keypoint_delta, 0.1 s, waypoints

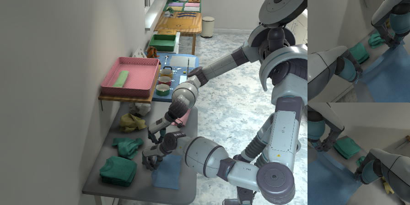R 7 1019 1113, 0 100 1, -100 0 -3, 0, tips 20 47 154, 30 59 153, 6 61 155. L -14 1023 941, 0 100 -1, 95 -1 -31, 0, tips 21 -46 154, 30 -63 155, 6 -62 154. Base. Camera 1892, -1 56 83, 100 1 0

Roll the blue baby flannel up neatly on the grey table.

R475527504510499498501500498t502512496i500498499m500497499 L475526504505500499506501499t501488496i499508497m500501499 B500500500
